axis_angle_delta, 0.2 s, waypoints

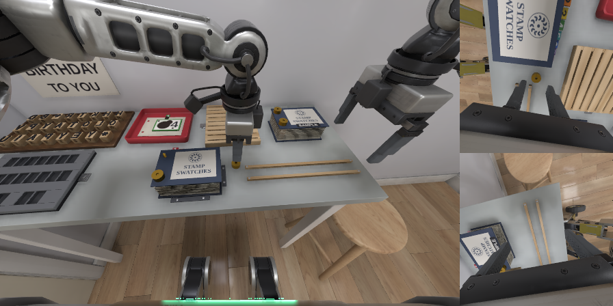R 361 -270 122, 0 0 -100, -100 -7 0, 110. L 374 -18 66, 0 0 -100, 100 -3 0, 41. Base. Head 0 49. Camera 118 0 342, 66 0 -75, 0 -100 0

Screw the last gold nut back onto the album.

right position: 0.0 0.0 0.0
left position: -0.1 0.1 -0.8; rotation: 0.00 -0.08 1.00 6.0
base: 0.0 0.0 0.0
head: -0.2 -0.1
